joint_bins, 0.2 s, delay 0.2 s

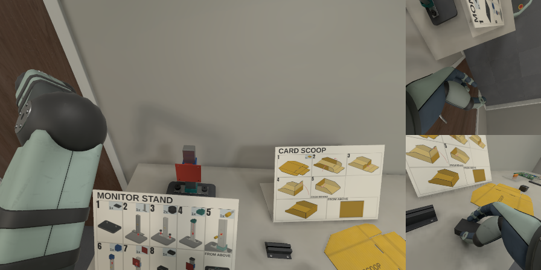R joints 141 121 -15 132 -29 46 -79, 368 -303 26, 50 40 -77, 62 -79 -1, 27, tips 13 18 104, 19 56 105, 6 59 106, -8 34 51. L joints 131 -4 -63 77 -42 -57 -56, 440 511 353, -46 74 -49, -41 31 86, 17, tips 12 -19 105, 13 -60 105, 6 -37 62, -8 -34 55. Torso joints 739. Base. Head 9 36. Camera 139 13 708, 80 12 -59, 15 -99 0

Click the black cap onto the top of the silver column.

115 77 156 133 161 123 194 37 128 126 129 128 129 128 128 129 128 128 128 127 128 128 128 128 128 128 128 54 128 128 128 128 128 128 128 128 128 128 128 128 128 128 128 128 128 128
